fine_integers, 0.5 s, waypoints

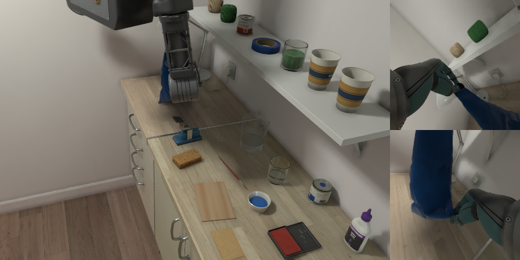R 381 28 152, -4 22 -98, 95 31 3, 0, tips 15 42 126, 21 53 126, 4 49 126, -12 47 122. L 426 168 422, 44 21 -87, -88 -11 -47, 0, tips 17 -47 123, 21 -63 124, 4 -51 125, -13 -53 121. Base. Camera -646 -1050 958, 59 57 -57, 72 -69 6
38061,2773,15231,-17407,-24047,-2244,0,1527,4218,12563,2104,5322,12649,441,4859,12587,-1229,4724,12187,42574,16803,42234,-20272,17301,-2844,0,1701,-4655,12317,2070,-6309,12446,368,-5098,12545,-1274,-5315,12149,0,0,0

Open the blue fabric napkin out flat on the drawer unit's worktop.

31286,-2844,29518,-20527,-27868,-776,0,1661,5853,11996,2071,4168,12228,476,4348,12321,-1229,4718,12187,41490,22768,41262,-21224,16394,-65,0,1563,-4933,12242,2069,-6236,12436,421,-4961,12426,-1274,-5322,12148,4,-4,0
